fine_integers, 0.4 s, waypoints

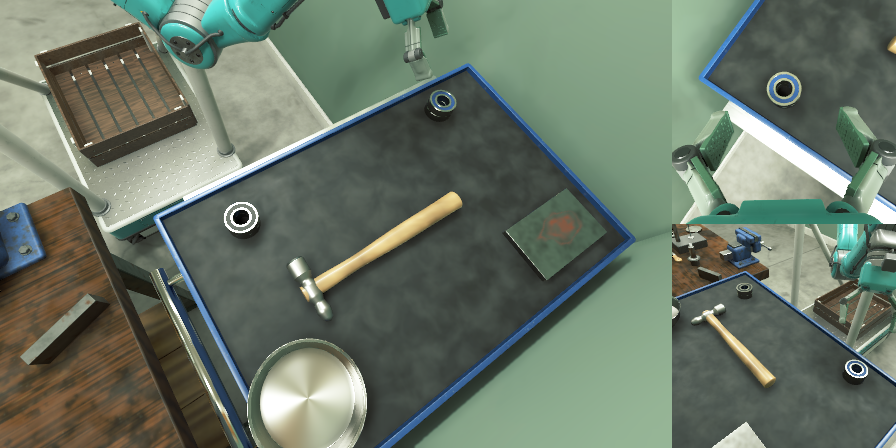R 880 546 1071, 53 37 -76, 58 -82 0, 96. Camera 1153 128 1467, -25 27 -93, 54 83 9
88003,54615,107081,-26402,-8427,-9654,9597

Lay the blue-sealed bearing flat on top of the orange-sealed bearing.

done
